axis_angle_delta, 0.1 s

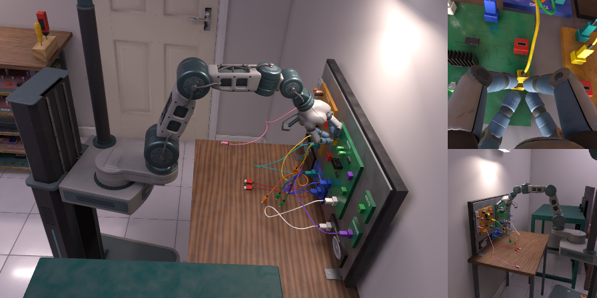R 760 162 346, 66 18 -73, 24 87 44, 22, tips 0 -21 156, 15 0 154, 0 20 158, -17 0 156. Base. Camera 528 -919 1068, -9 78 -62, 98 18 9

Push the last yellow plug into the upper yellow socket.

position: 1.3 0.1 -0.3; rotation: 0.06 -1.00 0.00 1.3; gripper: 0.7; thumb: 0.0 3.3 -2.1; index: -4.0 0.0 -3.6; middle: 0.0 0.0 0.0; ring: 0.0 0.0 0.0
base: 0.0 0.0 0.0
